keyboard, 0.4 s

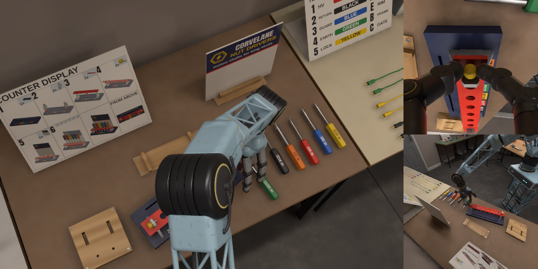R 115 1369 503, -25 95 -18, 60 0 -80, 14, tips 0 -21 176, 30 97 175, 0 17 178, -30 99 174. Base. Camera 2275, 1 92 39, 100 -1 0

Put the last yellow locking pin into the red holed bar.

> s1 i1 l1 z4 thumb 0 -4 0 middle 0 3 0
